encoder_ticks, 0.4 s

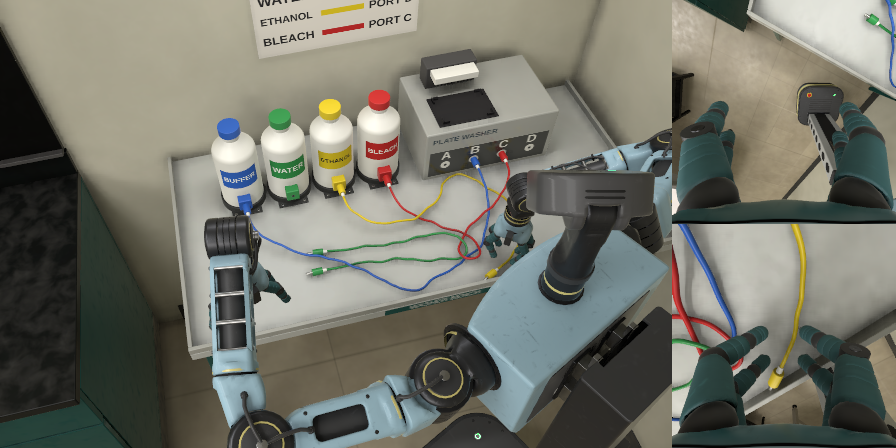R joints 55 79 -86 133 63 -73 -147, 312 -270 32, 0 0 -100, -91 -42 0, 31, tips 19 -24 131, 19 24 131, -19 24 131, -19 -24 131. L joints 101 77 -77 108 -80 112 -57, 409 366 316, 0 0 -100, 0 -100 0, 112, tips 19 66 131, 19 -66 131, -19 -66 131, -19 66 131. Torso joints 770. Base. Camera -165 574 1325, 50 -35 -79, -62 -79 -4
2673,2951,1068,3567,2768,1223,377,31,19,-24,131,19,24,131,-19,24,131,-19,-24,131,3193,2921,1173,3275,1138,3317,1403,112,19,66,131,19,-66,131,-19,-66,131,-19,66,131,770,0,0,2048

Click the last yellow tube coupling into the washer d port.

2687,2907,1098,3600,2783,1160,589,31,19,-24,131,19,24,132,-19,24,131,-19,-23,131,3193,2921,1173,3275,1138,3317,1403,112,19,66,131,19,-66,131,-19,-66,131,-19,66,131,770,0,0,2048
